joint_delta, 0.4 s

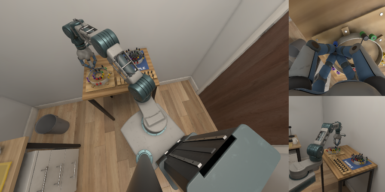R joints 10 -23 45 58 -17 75 -149, 699 129 75, -1 8 -100, -100 2 1, 8, tips 0 -18 157, 11 0 157, 0 9 152, -12 0 157. Torso joints 511. Base. Camera -9 126 651, 37 -27 -89, -59 -81 0

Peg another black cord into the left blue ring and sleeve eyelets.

R501495504497514496490492t500513494i478500487m500491494r520500488 B500500500
